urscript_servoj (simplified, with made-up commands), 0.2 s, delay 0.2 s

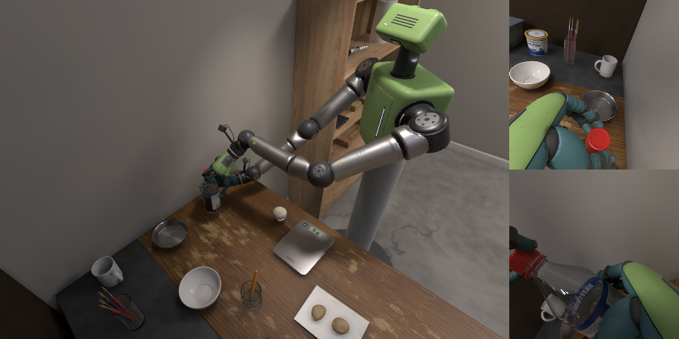R joints 47 -7 -36 18 30 24 82, 788 17 124, 58 81 -7, 81 -58 1, 93, tips 15 -5 124, 21 104 125, 4 101 125, -12 102 122, -28 102 103. L joints 64 2 -63 56 5 -74 135, 784 18 242, 63 -34 -70, -40 -91 8, 26, tips 15 -26 124, 25 -66 125, 6 -68 125, -10 -43 56, -22 -42 51. Camera 621 888 1012, -3 -75 -67, -100 8 -5
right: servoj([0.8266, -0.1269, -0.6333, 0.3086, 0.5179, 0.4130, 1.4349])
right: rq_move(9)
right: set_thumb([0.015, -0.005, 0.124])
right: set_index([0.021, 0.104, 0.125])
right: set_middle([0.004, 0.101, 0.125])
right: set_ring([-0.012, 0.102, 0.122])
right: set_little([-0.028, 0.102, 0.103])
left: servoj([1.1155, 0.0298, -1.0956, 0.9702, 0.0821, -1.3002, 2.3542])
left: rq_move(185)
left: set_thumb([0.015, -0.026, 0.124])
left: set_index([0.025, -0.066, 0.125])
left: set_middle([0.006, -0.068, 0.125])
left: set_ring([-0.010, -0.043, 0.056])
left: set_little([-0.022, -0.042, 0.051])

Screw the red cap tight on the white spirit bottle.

right: servoj([0.8290, -0.1282, -0.6349, 0.3026, 0.5172, 0.4156, 1.4379])
right: rq_move(42)
right: set_thumb([0.015, 0.001, 0.124])
right: set_index([0.021, 0.096, 0.125])
right: set_middle([0.004, 0.095, 0.125])
right: set_ring([-0.012, 0.100, 0.122])
right: set_little([-0.028, 0.098, 0.105])
left: servoj([1.1124, 0.0266, -1.0943, 0.9603, 0.0852, -1.2942, 2.3530])
left: rq_move(223)
left: set_thumb([0.018, -0.041, 0.119])
left: set_index([0.023, -0.058, 0.123])
left: set_middle([0.006, -0.061, 0.123])
